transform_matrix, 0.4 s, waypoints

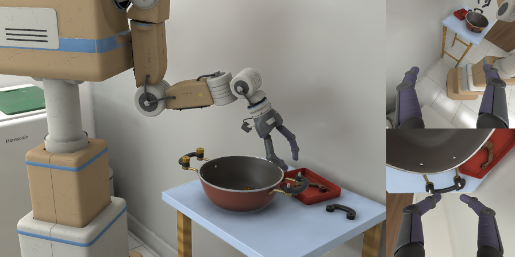R 40 -657 951, 3 -51 -86, 91 -35 24, 37, tips 0 -27 146, 0 26 147. L 360 97 1129, -9 -74 -66, -98 -5 19, 126, tips 0 75 146, 0 -74 147. Base. Camera -1151 -808 1459, 89 31 -33, 33 -94 -1
right matrix: 0.419 0.907 0.027 0.040 0.787 -0.348 -0.510 -0.657 -0.453 0.235 -0.860 0.951; gripper: 0.037; thumb: 0.000 -0.027 0.146; index: 0.000 0.026 0.147
left matrix: 0.173 -0.980 -0.095 0.360 -0.666 -0.045 -0.745 0.097 0.726 0.192 -0.661 1.129; gripper: 0.126; thumb: 0.000 0.075 0.146; index: 0.000 -0.074 0.147
base: 0.000 0.000 0.000

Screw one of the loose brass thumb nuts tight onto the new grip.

right matrix: -0.194 0.981 0.027 0.048 0.859 0.183 -0.478 -0.644 -0.474 -0.070 -0.878 0.951; index: 0.000 0.027 0.147
left matrix: 0.173 -0.980 -0.095 0.360 -0.666 -0.046 -0.745 0.097 0.726 0.192 -0.661 1.129
